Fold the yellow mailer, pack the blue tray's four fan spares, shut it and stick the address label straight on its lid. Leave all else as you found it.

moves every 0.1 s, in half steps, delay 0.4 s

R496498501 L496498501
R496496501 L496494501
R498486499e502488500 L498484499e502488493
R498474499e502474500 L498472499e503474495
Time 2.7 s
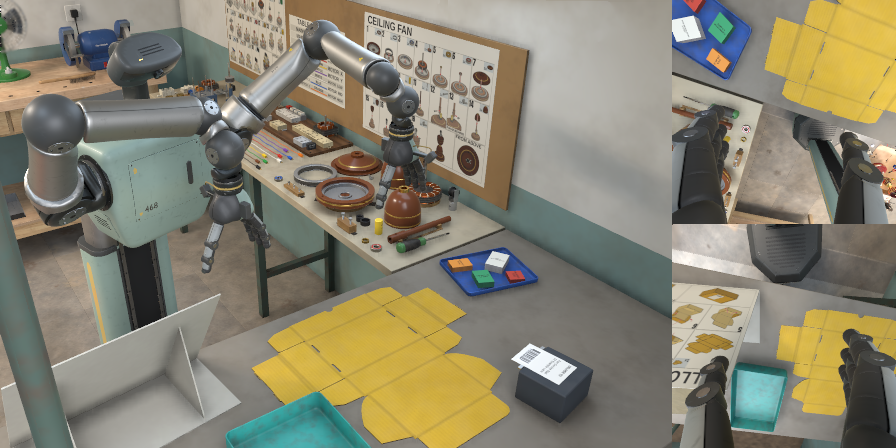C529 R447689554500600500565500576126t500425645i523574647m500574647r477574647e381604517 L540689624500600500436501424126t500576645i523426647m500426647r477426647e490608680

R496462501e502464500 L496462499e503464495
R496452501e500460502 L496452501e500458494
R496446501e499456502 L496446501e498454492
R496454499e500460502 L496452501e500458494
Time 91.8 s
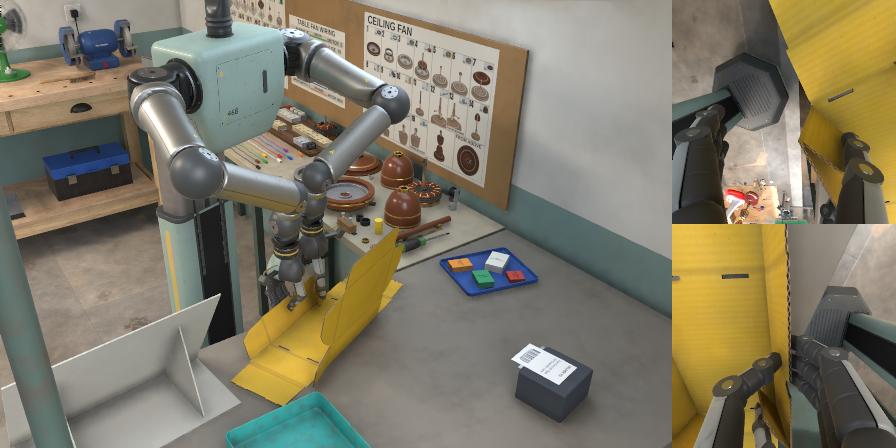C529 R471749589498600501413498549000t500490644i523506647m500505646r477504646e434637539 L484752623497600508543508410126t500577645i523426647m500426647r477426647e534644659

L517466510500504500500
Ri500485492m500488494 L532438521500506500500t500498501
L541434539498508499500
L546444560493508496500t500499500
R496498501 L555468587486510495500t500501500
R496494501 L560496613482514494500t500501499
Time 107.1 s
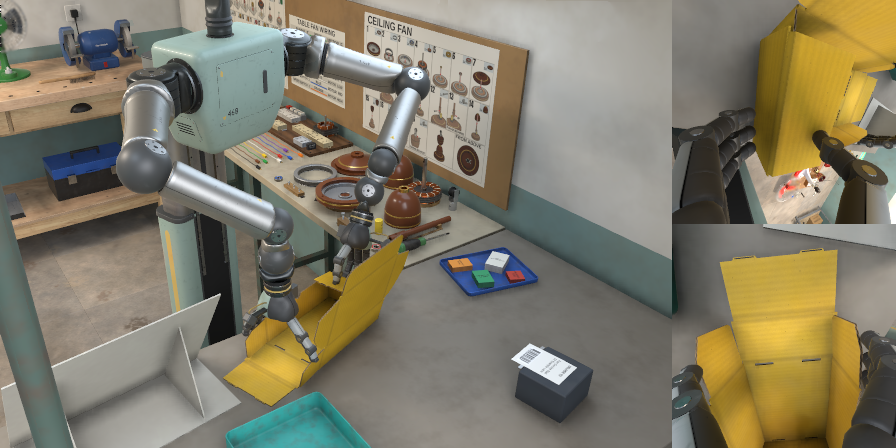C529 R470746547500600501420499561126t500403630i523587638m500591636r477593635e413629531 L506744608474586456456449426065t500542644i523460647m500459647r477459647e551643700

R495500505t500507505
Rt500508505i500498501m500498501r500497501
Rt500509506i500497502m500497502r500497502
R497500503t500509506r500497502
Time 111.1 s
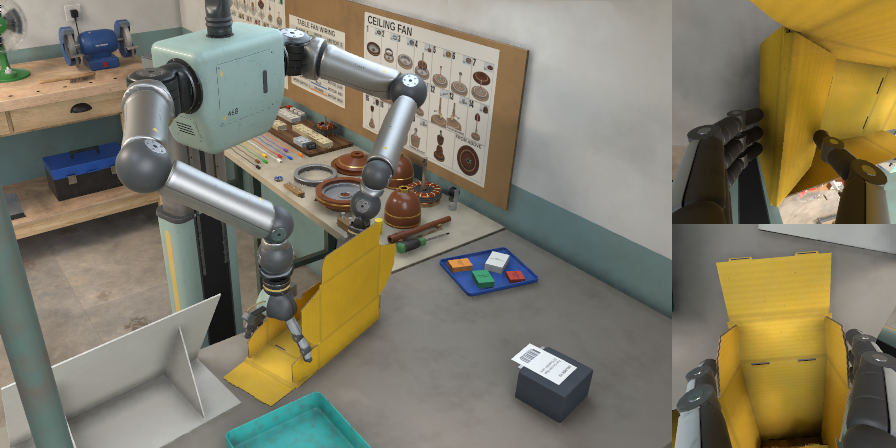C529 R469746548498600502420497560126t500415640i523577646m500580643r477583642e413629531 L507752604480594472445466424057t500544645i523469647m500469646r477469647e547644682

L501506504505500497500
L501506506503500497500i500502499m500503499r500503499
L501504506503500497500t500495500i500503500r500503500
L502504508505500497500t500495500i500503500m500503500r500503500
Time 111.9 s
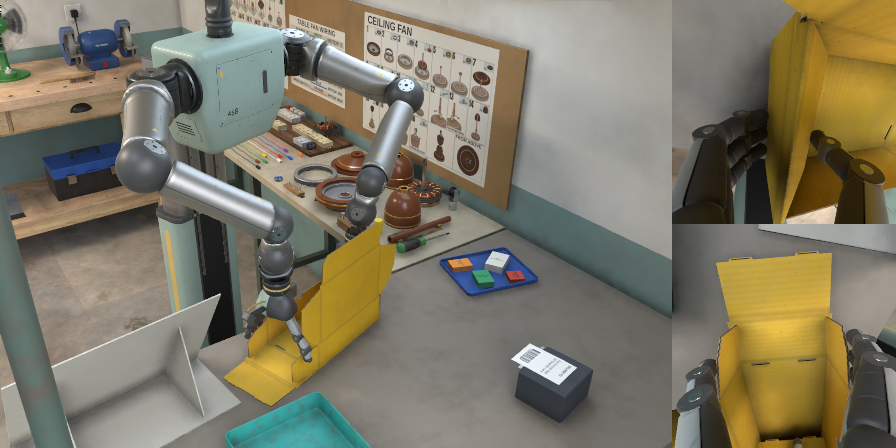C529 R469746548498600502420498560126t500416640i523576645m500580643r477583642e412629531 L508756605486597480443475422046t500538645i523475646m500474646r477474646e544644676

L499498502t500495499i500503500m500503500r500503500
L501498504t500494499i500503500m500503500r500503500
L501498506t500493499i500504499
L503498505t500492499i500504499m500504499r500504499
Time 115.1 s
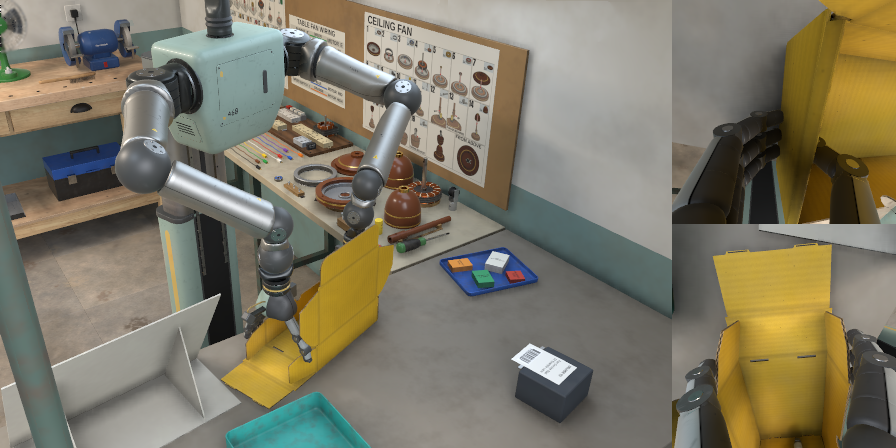C529 R469746548498600502420498560126t500415639i523576645m500580643r477583642e412629531 L508757606490599487442483420011t500520643i523492645m500491645r477491645e542644671

hold
hold
hold
L500498506
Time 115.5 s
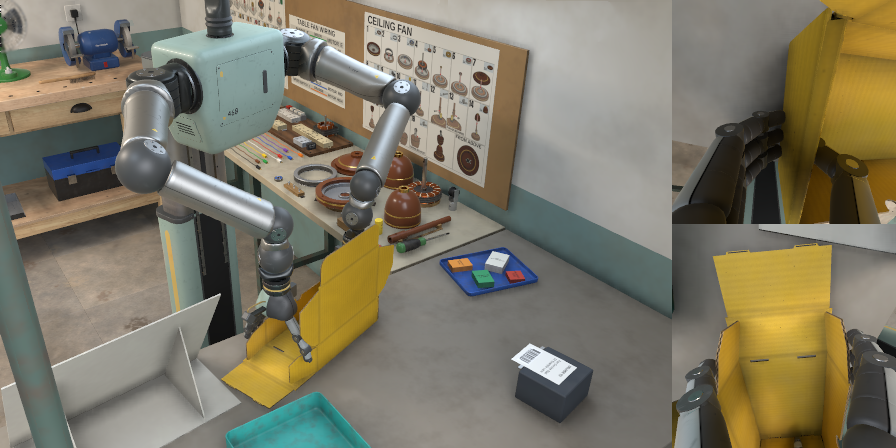C529 R469746548499600502420498560126t500415639i523576645m500580643r477583642e412629531 L509758606491599488442485420009t500520643i523494645m500493645r477493645e542643671

hold
L501498504
hold
hold
L495498497t500486495i500507497m500505498r500506497
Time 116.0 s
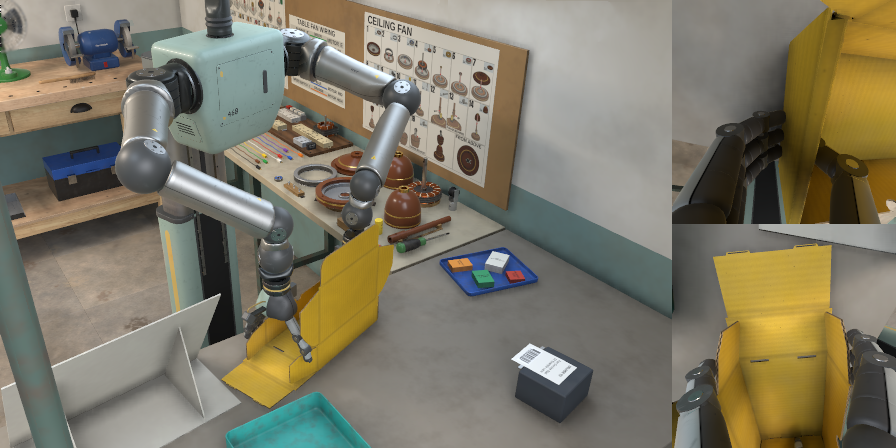C529 R469746548499600502420498560126t500415639i523576645m500580643r477583641e412629531 L509758607491599488442485420009t500520643i523494645m500494645r477493645e542643671

L492500492t500495498i500502499m500502499r500502499
L492500492t500501500i500499500m500499500r500499500
L495502495502500500500
L496502499t500501500
Li500501500m500501500r500501500
hold
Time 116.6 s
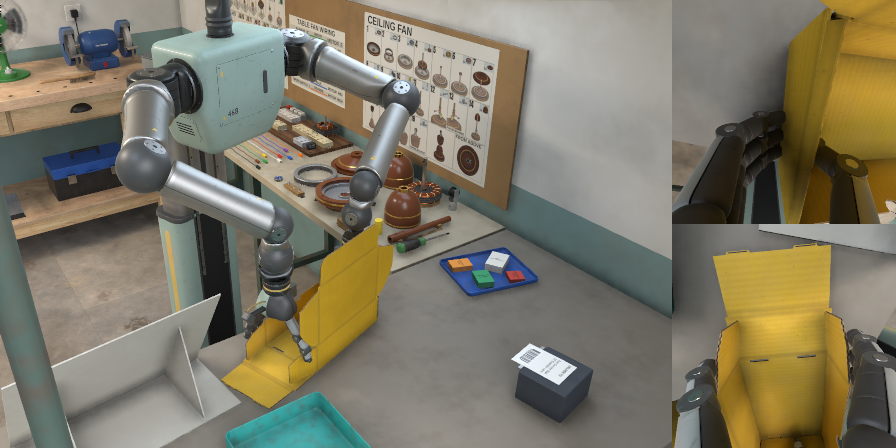C529 R469746548498600502420498561126t500415639i523576645m500580643r477583642e412629531 L508758606492599488442485420010t500520643i523493645m500492645r477492645e541644669

Li500501499m500501499r500501499
Lt500499500i500500501m500499500r500499500
L498502500t500491498i500504499m500503499r500504499
L499502502t500483495i500508497m500508498r500508498
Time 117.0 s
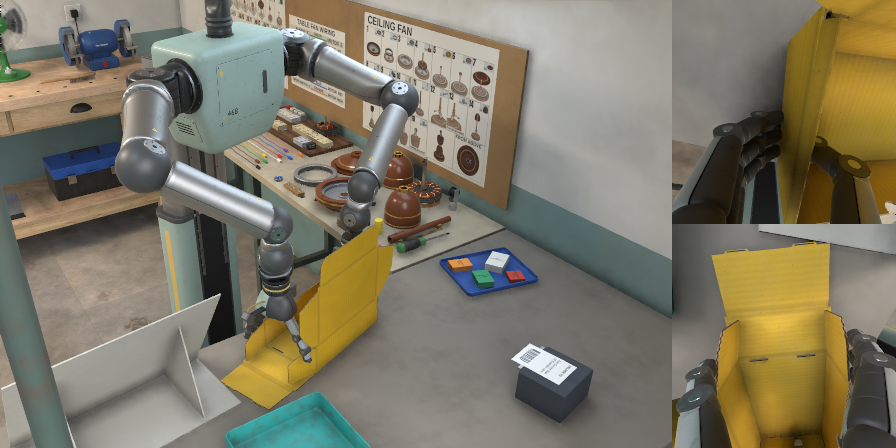C529 R469746548498600502421498561126t500415639i523576645m500580643r477583642e412629531 L508758605492599489442486420014t500523644i523491646m500491645r477491645e541644669

Lt500481493i500511495m500510496r500510496
L499500502t500483493i500512495m500510496r500511496
L498498500t500484493m500510496r500511496
Li500511496m500510497
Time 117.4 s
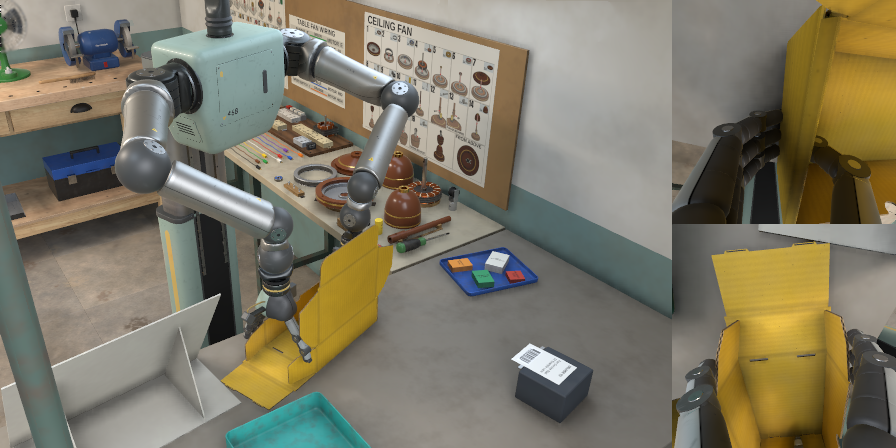C529 R469746548498600502421498561126t500415639i523576645m500580643r477583642e412629531 L508758605492599489442486420013t500521643i523491646m500490645r477490645e541644669

Lr500509497
L498496499
hold
L498496499
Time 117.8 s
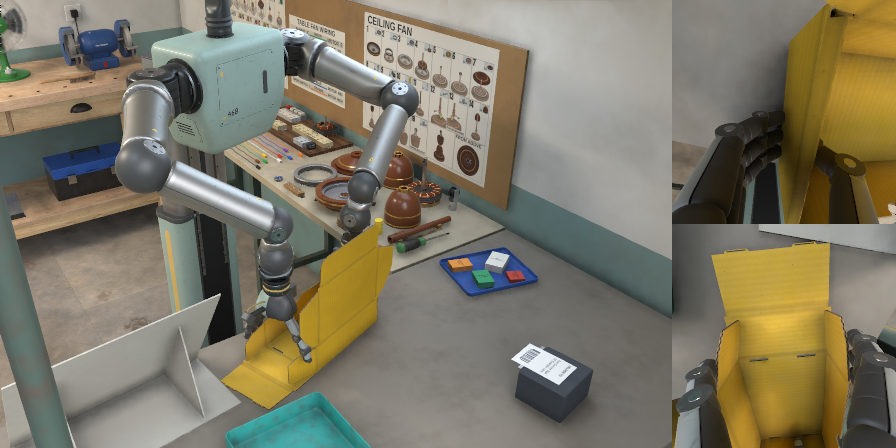C529 R469746548498600502421498561126t500415639i523576645m500580643r477583642e412629531 L508758606492599489442487420006t500517643i523493645m500493644r477493645e540644669

L498494500
hold
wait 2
R501490504t500505503i500496501m500497501r500497501
R499480504t500513506i500492503m500493503r500493503
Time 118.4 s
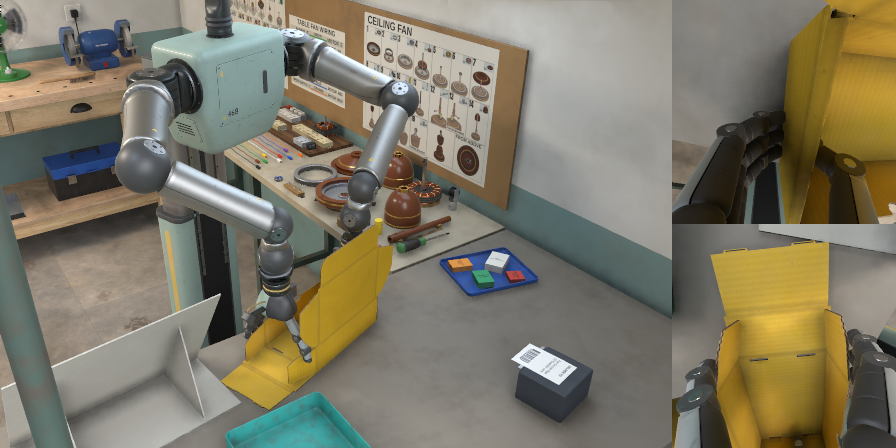C529 R469746548498600502421498561126t500415639i523576645m500580643r477583642e412629531 L508758606492599489442487420006t500517643i523494645m500494645r477494645e541644669

R496476507t500521508i500487504m500489504r500489504
R489476513t500522508i500488504m500489504r500489505
R479478524t500519507i500488504m500488505r500487506
R470480535t500517505i500489502m500488504r500487505
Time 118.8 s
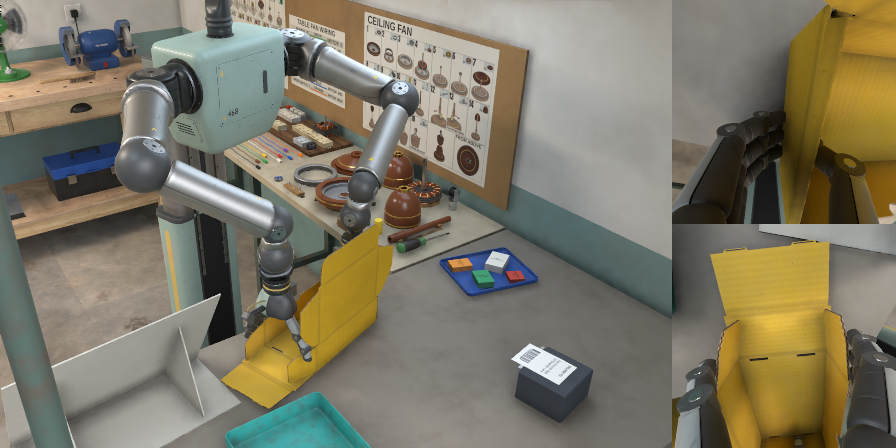C529 R469744548498600502420498561126t500417641i523574646m500578644r477581642e412628531 L508758606492599489442487420005t500517643i523494645m500494645r477494645e541644669

R469482541t500514504i500490501r500488504
R474484542t500517503i500492499m500492501r500490503
R485490529t500514501i500495499m500494500r500493501
Rt500512500i500497499m500495500r500495501 Lt500483493m500509496r500511495
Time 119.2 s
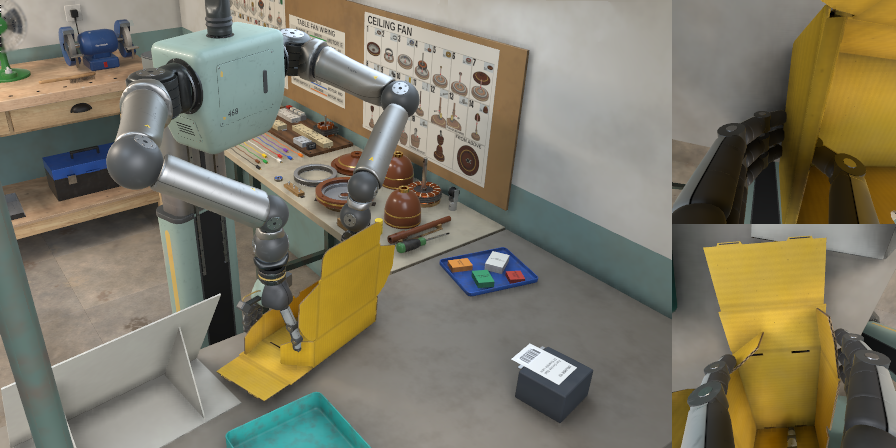C529 R465739552499600502420498561111t500437649i523561650m500565649r477568648e408626530 L508758605492599489442486420005t500517643i523495645m500494645r477494645e541644669

Rt500509498i500496499m500495499r500494499
Rt500508498i500495499m500495499r500494499
Rt500483494i500509497m500511496r500511496 L499498502m500508497r500508497
Rt500484495i500508498m500509497r500510497
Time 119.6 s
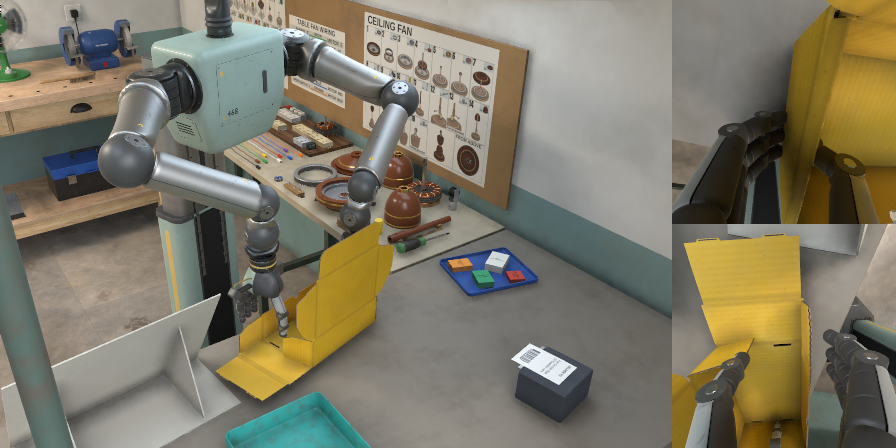C529 R461737558499600502420498561086t500452651i523552650m500556650r477558650e406626530 L508758605492599489442486420005t500517643i523495645m500495645r477495645e541644669

Rt500489496i500503498m500505497r500505497
Rt500501498i500495499m500495499r500495499
R500498502t500508499i500490500m500491500r500491500
R500498502500502500500t500510499i500489500m500489500r500490500
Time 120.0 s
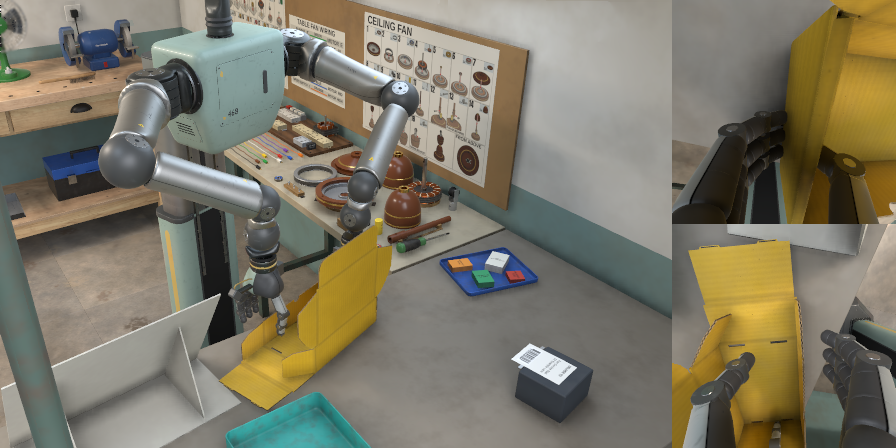C529 R461738557498600502420498560095t500447647i523555648m500560648r477562648e406626530 L508758605492599489442486420005t500517643i523495645m500495645r477495645e541644669

Ri500488500m500489500r500489500
Rt500504500i500489500m500489500r500489500
Rt500503500i500489500m500489500r500489500
Rt500504500i500489500m500488500r500489500
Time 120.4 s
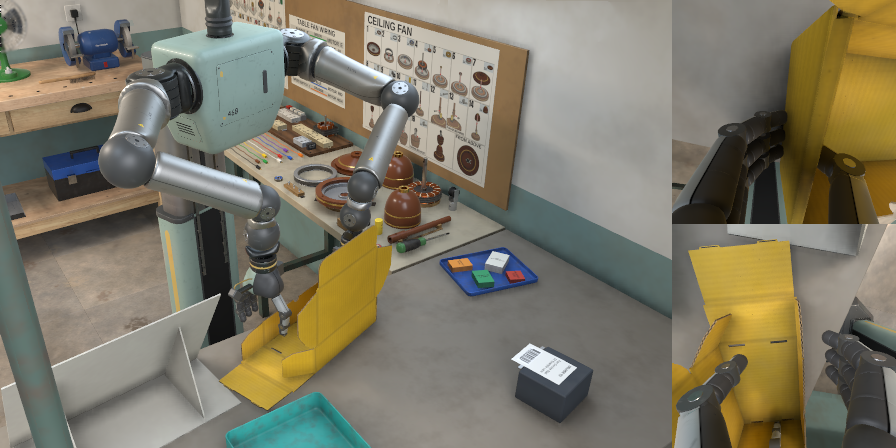C529 R461738557498600502421497561084t500450645i523547647m500552647r477554647e406626530 L508758605492599489442486420005t500517643i523495645m500495645r477495645e541644669

Rt500507500i500488500m500488500r500488500
Rt500508500i500488500m500488500r500488500
R501496504t500510500i500488500m500488500r500488500
Rt500511500i500489500m500488500r500488500
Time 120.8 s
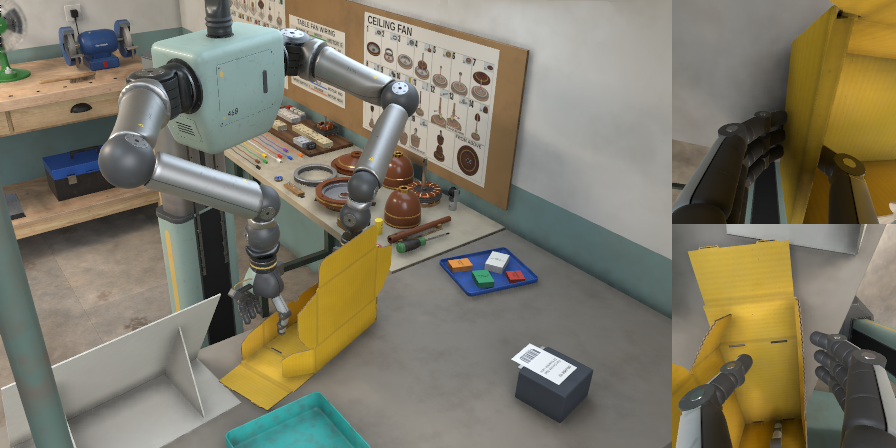C529 R461738557498600502421497561069t500454645i523536647m500541647r477543647e406626530 L508758605492599489442486420005t500517643i523495645m500495645r477495645e541644669

Rt500512500i500494500m500488500r500488500
Rt500512500i500495500m500494500r500488500
Rt500512500m500494500r500494500
Rt500510500m500499500
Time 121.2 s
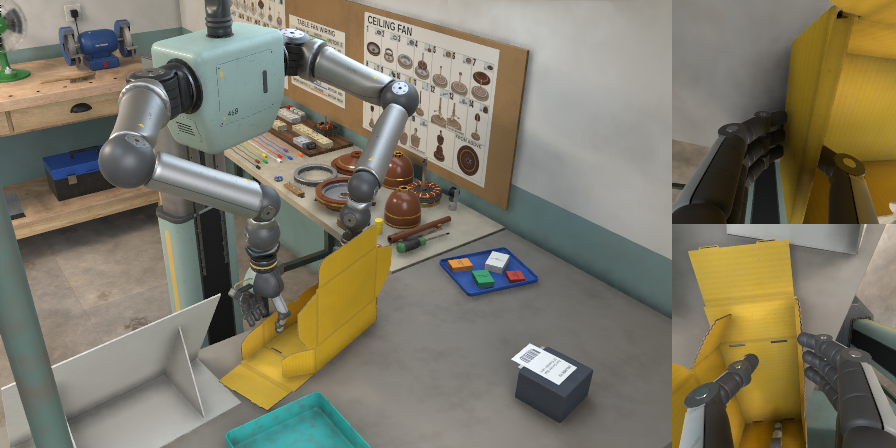C529 R461737558498600502421497561047t500462645i523522647m500527647r477529647e406626530 L508758605492599489442486420004t500517643i523495645m500495645r477495645e541644669

R499496502t500509497i500494498m500493498r500494498 L500500502
R499488502t500501500i500500499m500498500r500498500e504490501 Le495498497
R499478504t500503500i500501500m500499500e504480501 Le493494496
R501472504t500503500i500499500m500499500r500499500e506474500 Le492492494
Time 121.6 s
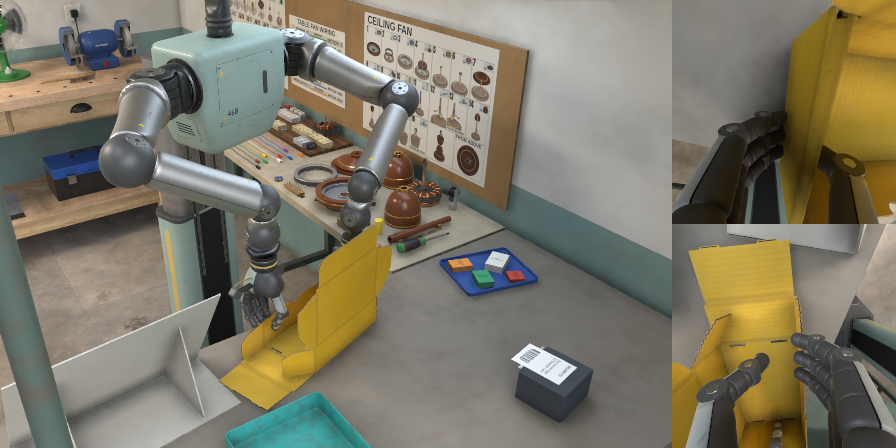C529 R461737558498600502421497561023t500477645i523516647m500518647r477518647e406626530 L508758605492599489442486420004t500517643i523495645m500495645r477495645e541644669

R499468502t500499500i500501500m500501500r500501500e504470501 Le490492494
R499464502t500501500i500501500e504466501 Le488488495
R501464504r500501500e504466501 Le488488495
R501464504e504468501 Le488490495
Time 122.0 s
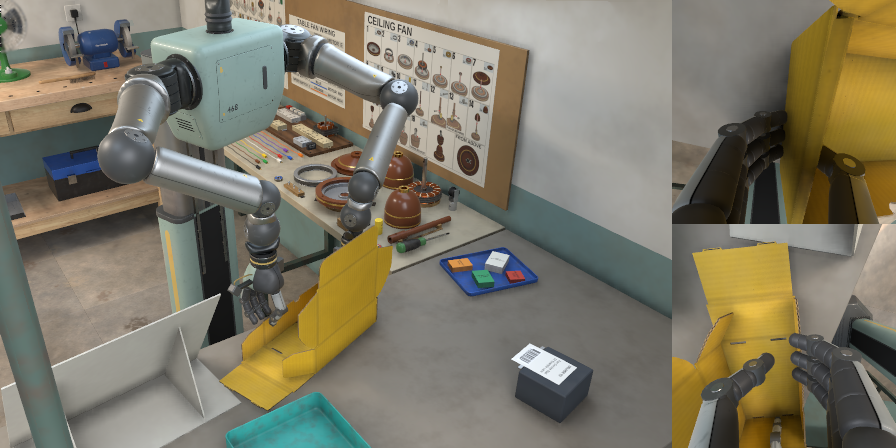C529 R461733558498600502421497561017t500481645i523515646m500515646r477516647e406622530 L508758605492599489442487420004t500517643i523495645m500495645r477495645e539642668

R499468502e504472501 L499498502e489490497
R499476502e504476501 L499496502e490494494
R499486502 Le495496497
hold
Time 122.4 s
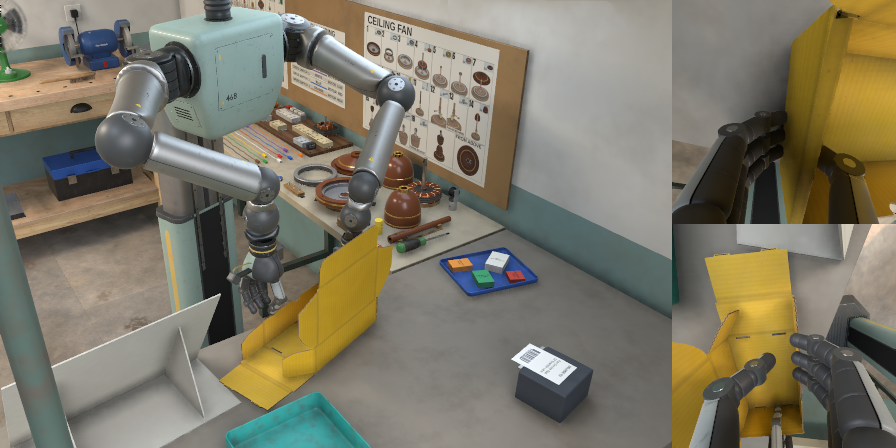C529 R462726558498600502421497561017t500482644i523516646m500516646r477516647e406615530 L508758605492599489442487420004t500517643i523495645m500495645r477495645e537639667

hold
R501496506500496498500 L501496504
R515494525498484492500 L513496509500502500500
R528496545495470487500 L522496515500504500500
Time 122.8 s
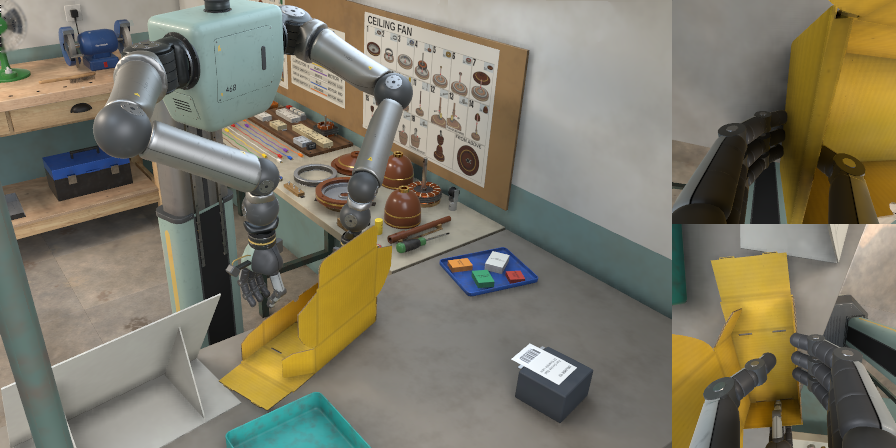C529 R461723558498600502421497561017t500482644i523516646m500516646r477516647e406611530 L508758605492599489442487420004t500517643i523495645m500495645r477495645e536638666

R538496559494464483500 L532496521498506500500
R543496565493464481500 L539496525498508500500
R546496567493466481500 L544498528500508500500
R551496572494468483500 L549498531500508500500
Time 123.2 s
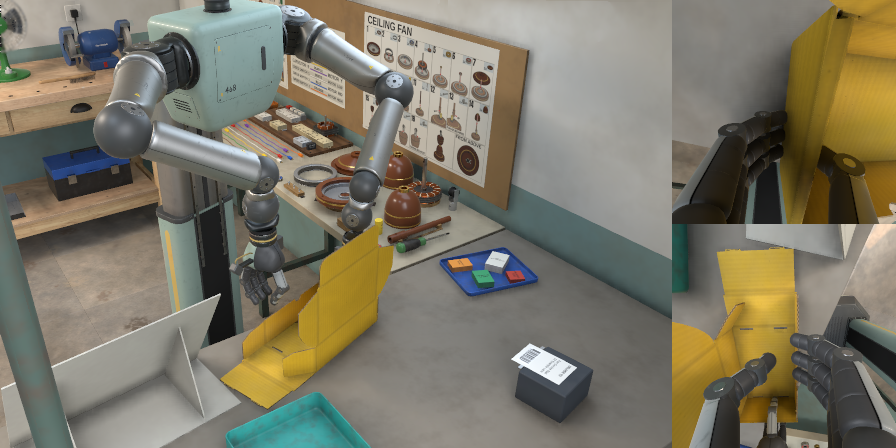C529 R464722562503600500414503551017t500482644i523516646m500516646r477516647e408611530 L510758607492599490440487421004t500517643i523495645m500495645r477495645e537637668

R558496572494470483500e566508516 L553498532498508500500
R560498575494468483500e569510520 L556498533498510500500
R563498579494468483500e570514523 L558498535500512500500
R570498579495470481500e569518528 L559498537500512500500e514502540
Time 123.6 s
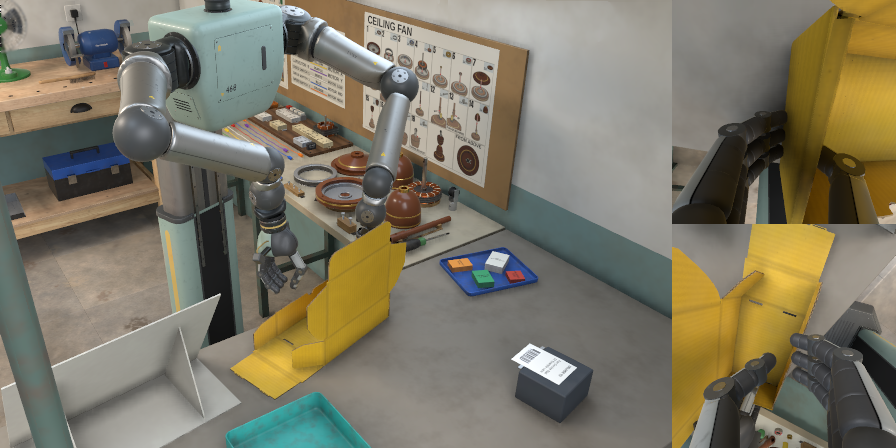C529 R475722576517599498405517527017t500482644i523516646m500516646r477516647e417614532 L520757613491599490436487425004t500517643i523495645m500495645r477495645e541635673

R579500583499470482500e566520531 L561498536498512500500
R586502585504470483500e558528535 L559498537498510500500
R592504586505470480500e554528534 L560498534500510500500
R594504584507468480500e551526539 L560498534500512500500
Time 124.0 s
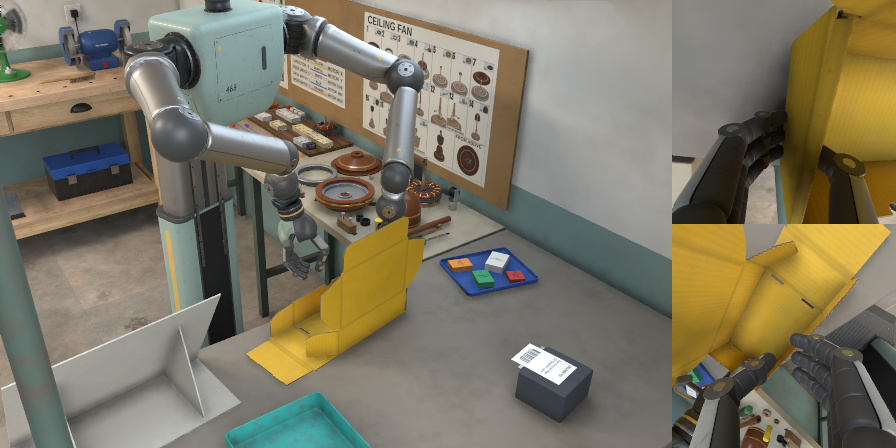C529 R488722591529596499404529505017t500482644i523516646m500516646r477516647e429616536 L531757619491599491430487430004t500517643i523495645m500495645r477495645e544632678

R594504579507468480500e547524538 L558496533498512500500
R593504575505470480500 L554498534500510500500
R592504571505468480500 L549498531500510500500
R591504568505468480500 L546498527498508500500
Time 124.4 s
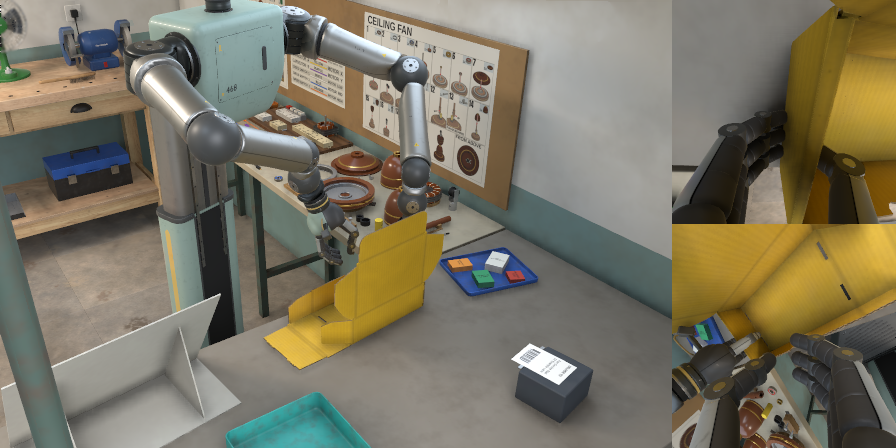C529 R510723612542590511412543482017t500482644i523516646m500516646r477516647e446622546 L546758628489599492424486437004t500517643i523495645m500495645r477495645e547631686

R588504560506472482500 L541498525498508500500
R587508558504476484500 L536498522500508500500
R591512559 L531498517500506498500
R589516556501500496500 L524498513500504498500t500482492i500508497
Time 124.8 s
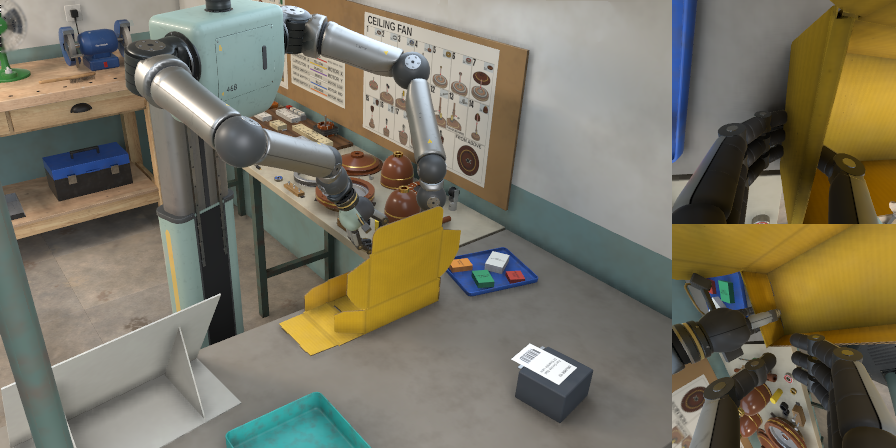C529 R532724629550583526425556464017t500482645i523516646m500516646r477516647e456628556 L558758635489599492419486443004t500517643i523495645m500495645r477495645e549630689

R554510534 L513498509500502500500
R515502511500502500500
hold
hold
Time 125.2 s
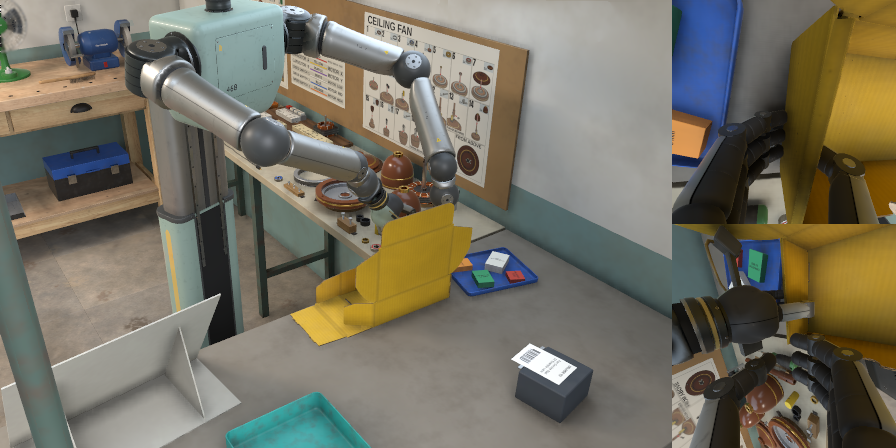C529 R552727642552579532433561458017t500482645i523516646m500516646r477516647e467633571 L565758638489599493416487447004t500517643i523495645m500495645r477495645e549630690

hold
hold
R498498499
R497498497 L496496499
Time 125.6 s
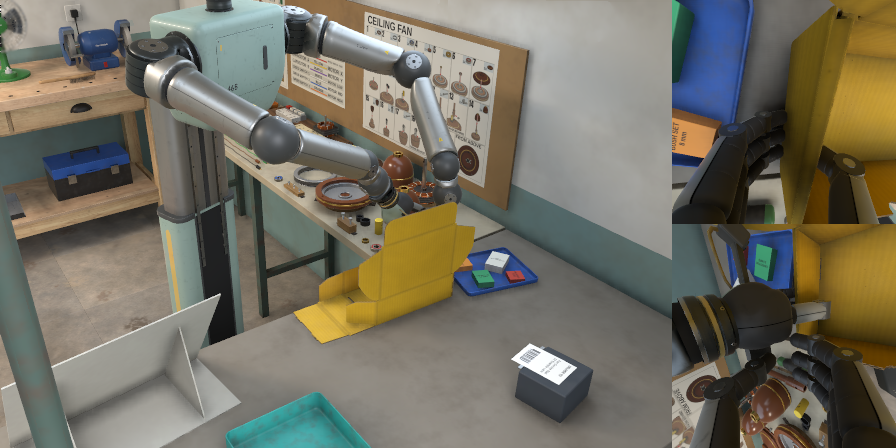C529 R554727644552579532433561458017t500482644i523516646m500516646r477516647e468634574 L566758639489599493416486447004t500517643i523495646m500495645r477495645e549630690

hold
hold
hold
L498498500
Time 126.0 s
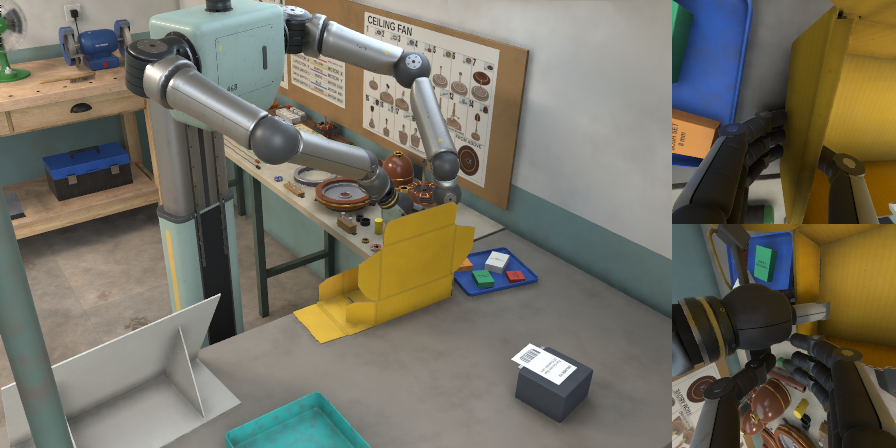C529 R554727643552579532433561458017t500482645i523516646m500516646r477516647e468634574 L566758639489599493416486447004t500517643i523495646m500495645r477495645e549630690

R506506507
R519522518500498500500
R525532527
R527532524
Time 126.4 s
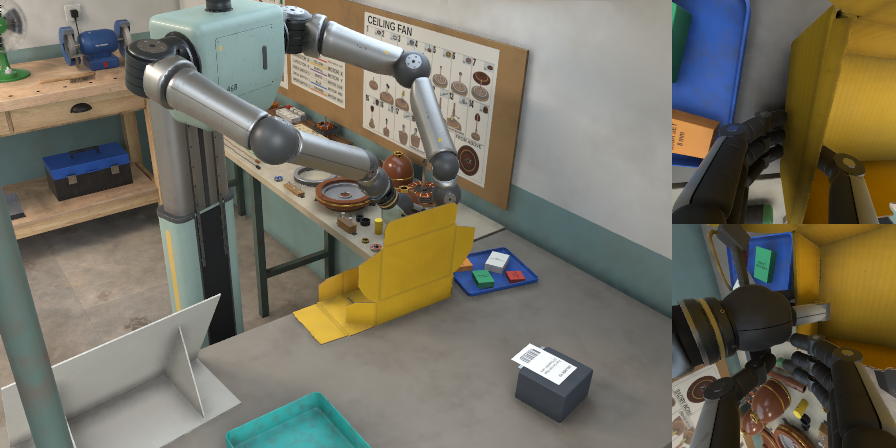C529 R554727643552579532433561458017t500482645i523516646m500516646r477516647e468634573 L566758639489599493416486447004t500517643i523495646m500495645r477495645e549630690

R516532513
R500530502
R493524496
R488520493
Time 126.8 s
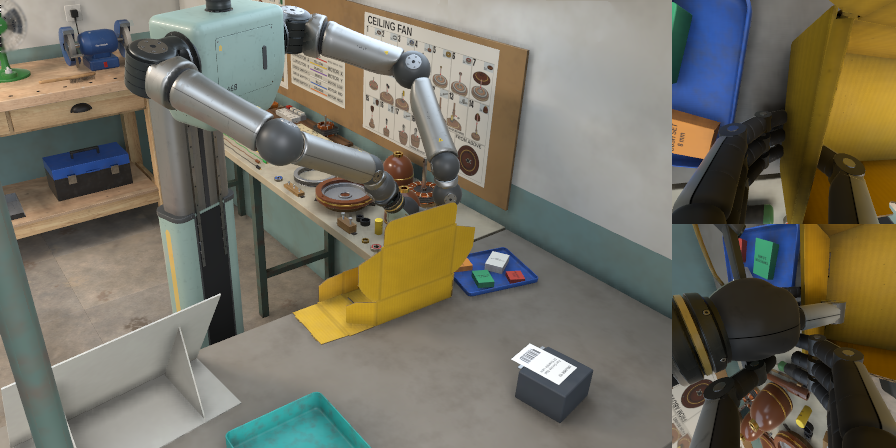C529 R560734648552579532433561458017t500482644i523517646m500516646r477516647e471638582 L566758639488599493416486447004t500517643i523495646m500495645r477495645e549630690

R487522491t500501501i500503502
R490524492i500507503m500507503
R490524494i500510505m500511505
Ri500514506m500514506
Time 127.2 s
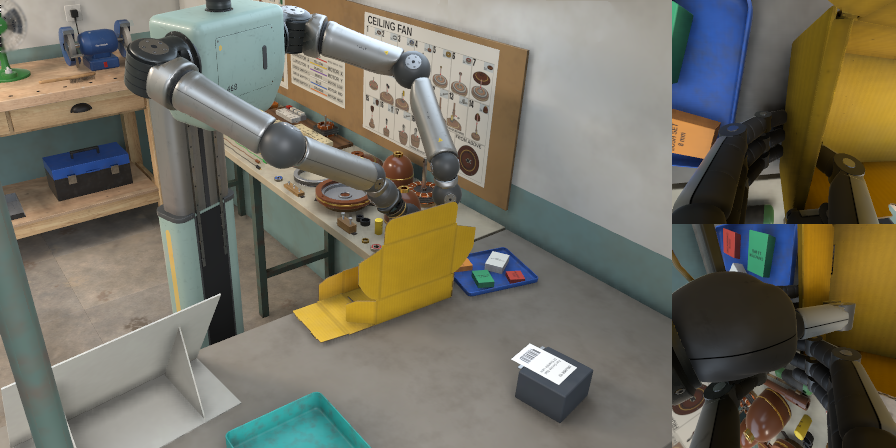C529 R560738648552579532433562458011t500482645i523511644m500510644r477516647e470641584 L566758639489599493416487447004t500517643i523495646m500495645r477495645e549630690

Ri500517507m500518507
Ri500520507m500520507
Ri500522507m500523507
Ri500524507m500525507
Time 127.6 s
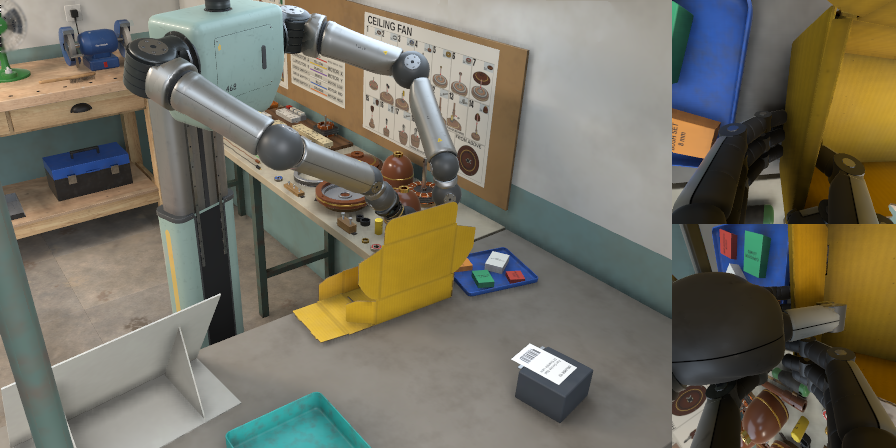C529 R559739648553579532434562458005t500482645i523505643m500505642r477516646e470642584 L566758639489599493416487447004t500517643i523495646m500495645r477495645e549630689

Rt500500499i500526507m500527507
Ri500527507m500528507
Ri500528507m500529507
Ri500529507m500530507
Ri500530507m500530507
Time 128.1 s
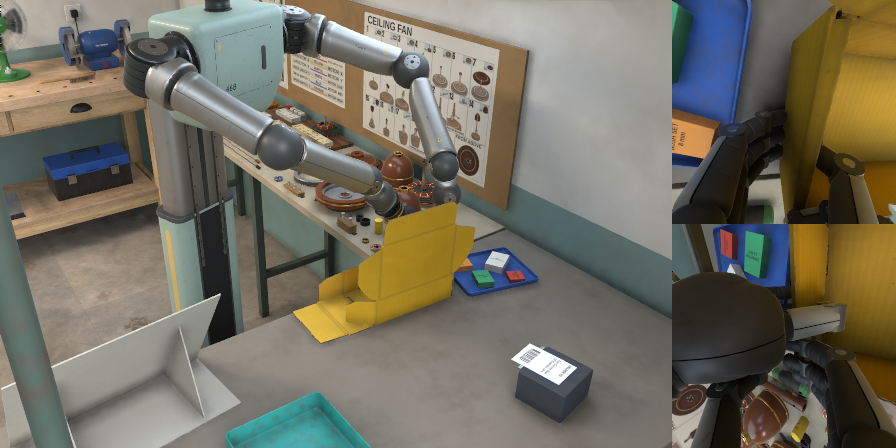C529 R559739648553578532434562458007t500483645i523507643m500507643r477516646e470642584 L566758639489599493416487447004t500517643i523495646m500495645r477495645e549630689

Ri500530507m500531507
Rt500499500i500531506m500532506
Rm500532506
R487530491i500531505m500532505
